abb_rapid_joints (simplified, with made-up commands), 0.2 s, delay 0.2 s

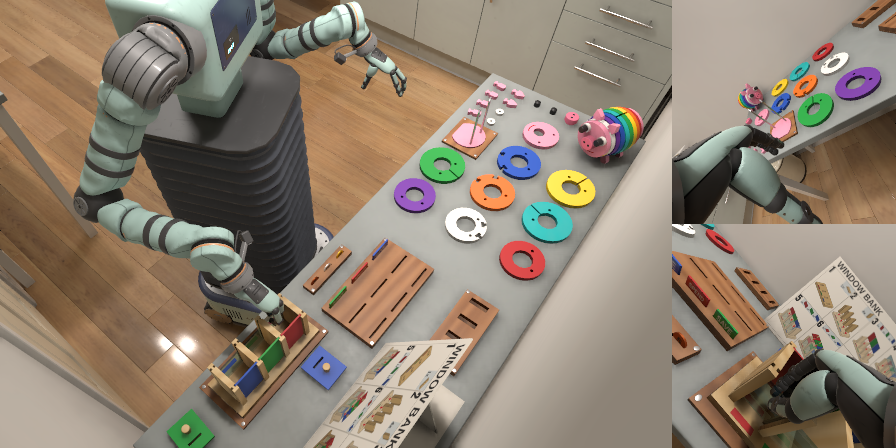R joints -28 23 18 124 43 -72 32, 267 -444 83, 3 -2 -100, 94 -34 3, 0, tips 13 32 104, 18 45 105, 4 44 105. L joints -8 6 -8 135 33 -106 41, 341 216 139, 0 0 -100, -100 0 0, 81, tips 13 10 103, 18 -89 104, 3 -90 105. Torso joints 341. Base. Camera 535 -814 1023, -18 54 -82, 96 28 -3
T_ROB_R: MoveAbsJ [-28.1,23.5,18.5,123.7,43.4,-71.8,32.1], v10, fine, tool0;
T_ROB_R: g_MoveTo 0.0;
T_ROB_R: Set_thumb [13.3,32.1,104.2];
T_ROB_R: Set_index [18.2,44.6,105.2];
T_ROB_R: Set_middle [3.7,44.1,105.3];
T_ROB_L: MoveAbsJ [-8.2,5.7,-7.6,134.8,33.4,-105.7,41.0], v10, fine, tool0;
T_ROB_L: g_MoveTo 80.6;
T_ROB_L: Set_thumb [12.7,10.3,103.3];
T_ROB_L: Set_index [17.8,-89.0,104.3];
T_ROB_L: Set_middle [3.4,-89.5,105.2];
Set_torso [340.9];
Set_base [0.0,0.0,0.0];

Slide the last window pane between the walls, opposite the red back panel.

T_ROB_R: MoveAbsJ [-28.0,22.7,17.5,121.6,41.5,-69.0,30.5], v50, fine, tool0;
T_ROB_R: Set_thumb [13.8,41.4,100.7];
T_ROB_R: Set_index [17.5,38.8,103.0];
T_ROB_R: Set_middle [3.6,40.4,103.3];
